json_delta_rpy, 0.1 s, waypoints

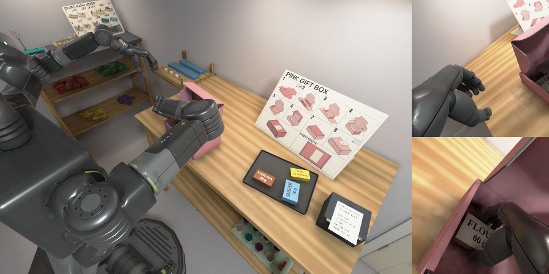R 543 30 841, 0 0 -100, 96 -28 0, 51, tips 15 14 124, 21 80 125, 4 80 125, -13 80 121, -28 78 109. L 564 255 1067, 6 -23 -97, -89 42 -15, 34, tips 15 -22 125, 21 -72 126, 4 -71 125, -13 -72 122, -28 -74 109. Base. Camera 12 -473 1530, 56 41 -72, 58 -81 0

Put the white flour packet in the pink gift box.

{"right": {"position": {"x": 0.0, "y": 0.0, "z": -2.0}, "rotation": {"roll": -0.3, "pitch": 0.1, "yaw": 0.5}, "grip": 0.51, "thumb": {"thumb_x": 0.0, "thumb_y": -0.2, "thumb_z": 0.0}, "index": {"index_x": 0.0, "index_y": 0.6, "index_z": 0.5}}, "left": {"position": {"x": -0.3, "y": 0.6, "z": 0.4}, "grip": 0.35, "thumb": {"thumb_x": 0.1, "thumb_y": -0.4, "thumb_z": -0.8}, "index": {"index_x": 0.1, "index_y": -0.4, "index_z": -0.6}, "middle": {"middle_x": -0.7, "middle_y": -0.3, "middle_z": 0.2}, "ring": {"ring_x": 0.3, "ring_y": 0.9, "ring_z": 0.0}, "little": {"little_x": -0.1, "little_y": -0.1, "little_z": 0.0}}, "base": {"forward": -0.1, "left": 0.0, "turn_left": 0.0}}
